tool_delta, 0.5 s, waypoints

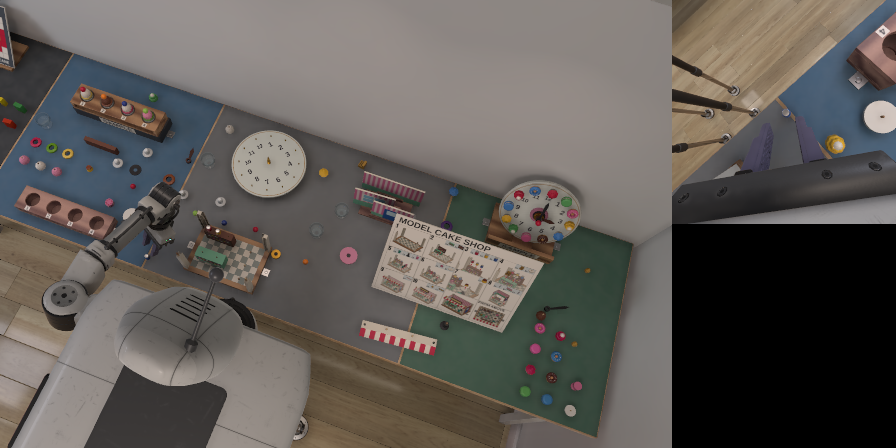R -474 1581 520, -36 88 -31, -65 0 76, 31. Base. Camera 1643, 3 94 35, 100 -3 0

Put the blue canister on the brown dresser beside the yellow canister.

R499504547500500500500 B500500500
